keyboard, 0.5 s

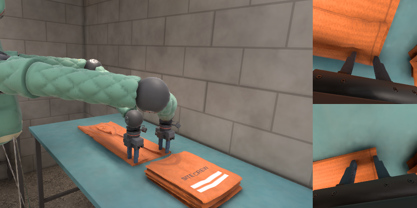R 71 523 1166, 0 100 0, 66 0 -75, 43. L -89 520 1029, 0 100 0, 66 0 -75, 43. Base. Camera 1343, 1 22 98, 100 -6 0

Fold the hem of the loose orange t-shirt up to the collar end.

R> f5 L> f6 w1
